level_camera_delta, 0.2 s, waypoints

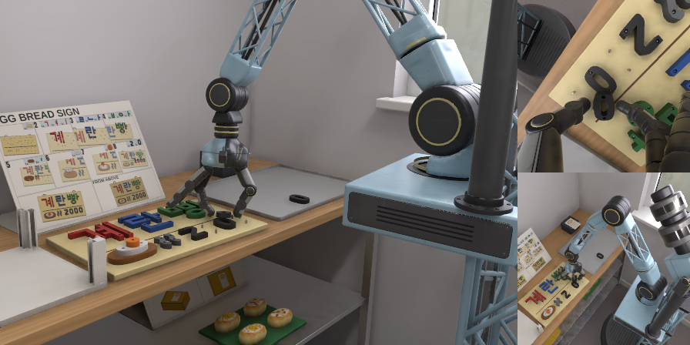R -72 444 1348, -1 99 -12, -100 0 7, 44, tips 0 -35 176, 30 125 157, 0 32 178, -30 124 158. Camera 490, 1 25 97, 100 -3 0

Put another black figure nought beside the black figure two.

R500500500500500500491t500505500i500500499m500497500r500501499
